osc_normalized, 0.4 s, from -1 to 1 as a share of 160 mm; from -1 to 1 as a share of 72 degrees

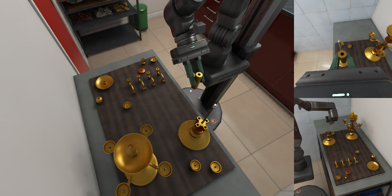R 423 255 1200, 1 74 -67, 100 -1 0, 21. Base. Camera 686 476 1581, -18 -51 -84, -92 40 -4

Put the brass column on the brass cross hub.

[-0.082, 0.197, 0.107, 0.000, 0.000, 0.000, 0.99, 0.000, 0.000, 0.000]
